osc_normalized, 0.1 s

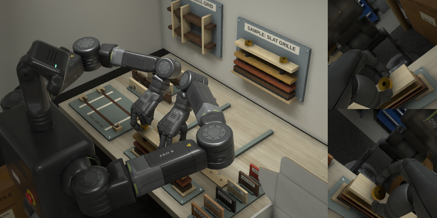R 382 -79 1006, 0 0 -100, -100 -10 0, 35, tips 15 22 124, 24 72 125, 7 72 125, -10 40 66, -21 39 59. L 379 91 1004, 0 -1 -100, 100 -7 0, 21, tips 17 -28 124, 24 -63 125, 7 -64 125, -10 -43 56, -22 -42 51. Base. Camera -300 -1000 2040, 46 65 -61, 79 -61 -6

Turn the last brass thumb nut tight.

[0.001, -0.003, 0.002, -0.001, 0.000, -0.010, 0.46, 0.000, 0.008, 0.000, 0.000, -0.006, 0.000, 0.000, -0.008, 0.000, 0.000, 0.000, 0.000, 0.000, 0.000, 0.000, 0.000, 0.000, 0.000, 0.000, 0.002, 0.015, 0.85, 0.006, 0.035, 0.009, 0.003, -0.019, 0.004, 0.003, -0.019, 0.006, 0.000, 0.000, 0.000, 0.000, 0.000, 0.000, 0.000, 0.000, 0.000]
